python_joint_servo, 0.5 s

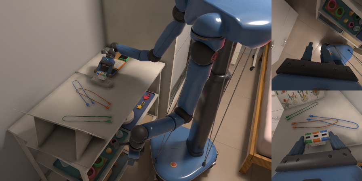R joints 27 19 76 57 -90 97, 596 -270 96, 43 72 -54, 86 -52 0, 79. L joints 36 3 110 8 -106 137, 412 424 71, 18 -3 -98, -16 -99 0, 30. Torso joints 673. Base. Camera 410 1002 1054, -3 -74 -67, -100 5 -1
right.servo_j([0.475, 0.329, 1.330, 0.997, -1.563, 1.686])
right.gripper.move(0.079)
left.servo_j([0.634, 0.058, 1.926, 0.134, -1.857, 2.398])
left.gripper.move(0.030)
torso.move(0.673)
base.move(0.000, 0.000, 0.000)

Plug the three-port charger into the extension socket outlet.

right.servo_j([0.484, 0.330, 1.301, 0.999, -1.555, 1.658])
right.gripper.move(0.066)
